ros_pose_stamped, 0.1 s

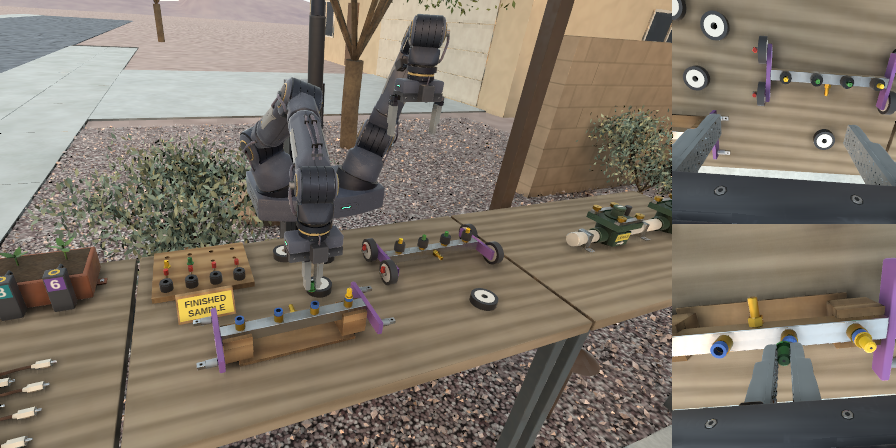R 640 -209 148, 0 0 -100, -1 100 0, 11. L 430 114 408, 0 0 -100, 0 100 0, 110. Base. Camera 1260 -419 641, -82 34 -47, 35 93 6
right_pose: {position: {x: 0.6398, y: -0.2088, z: 0.1477}, orientation: {x: 0.003, y: -1.000, z: 0.001, w: 0.001}}
right_gripper: {position: 0.0107}
left_pose: {position: {x: 0.4301, y: 0.1136, z: 0.4077}, orientation: {x: 0.000, y: -1.000, z: 0.000, w: 0.001}}
left_gripper: {position: 0.1100}
base: {forward: 0.0000, left: 0.0000, turn_left: 0.000}

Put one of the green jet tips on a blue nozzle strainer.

right_pose: {position: {x: 0.6499, y: -0.2047, z: 0.1439}, orientation: {x: 0.003, y: -1.000, z: 0.000, w: -0.002}}
right_gripper: {position: 0.0070}
left_pose: {position: {x: 0.4299, y: 0.1136, z: 0.4078}, orientation: {x: 0.000, y: -1.000, z: 0.000, w: 0.000}}
